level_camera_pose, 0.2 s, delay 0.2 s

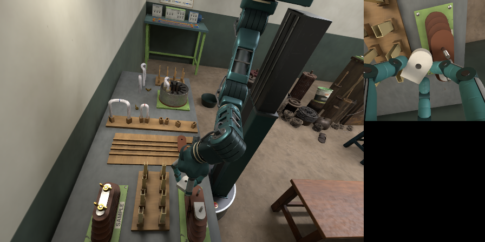R 105 528 313, 3 100 -7, 79 -6 -60, 33, tips 0 -38 154, 16 9 153, -16 9 152. Base. Camera 699, 10 64 76, 99 -16 0
R526632328503600493579494440033t500500500i500500500m500500500 B500500500

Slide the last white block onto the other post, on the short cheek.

R538633328500600501599500489018t500505499i498499499m502499499
